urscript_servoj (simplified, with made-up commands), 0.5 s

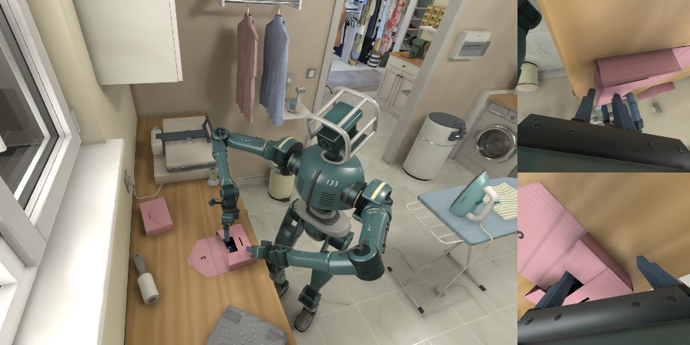R joints 102 65 -120 124 -96 64 -66, 371 -244 937, 7 12 -99, -81 -57 -12, 110. L joints 99 18 -127 104 -21 12 -109, 380 -91 949, -9 -78 -63, 81 -42 41, 30. Torso joints 444. Base. Camera 928 350 1920, -61 -50 -62, -67 74 7
right: servoj([1.7822, 1.1356, -2.0937, 2.1720, -1.6811, 1.1116, -1.1601])
right: rq_move(0)
left: servoj([1.7211, 0.3175, -2.2179, 1.8079, -0.3665, 0.2050, -1.8949])
left: rq_move(185)
set_torso([0.444])
set_base([0.000, 0.000, 0.0000])

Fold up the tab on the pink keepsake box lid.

right: servoj([1.8516, 1.0649, -2.0493, 2.0367, -1.5418, 1.1843, -1.0419])
left: servoj([1.7160, 0.3025, -2.2312, 1.7949, -0.3662, 0.2071, -1.8897])
set_base([0.000, 0.000, -0.0001])
